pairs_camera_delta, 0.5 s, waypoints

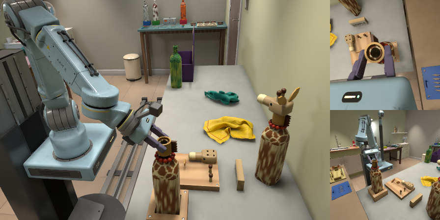R -9 95 618, 76 61 22, -15 49 -86, 38. Camera 666, -6 -87 -49

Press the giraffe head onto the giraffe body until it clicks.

position x=+0 y=+6 z=+2 rotation rx=-0.1 ry=-0.5 rz=-0.3 grip=+15
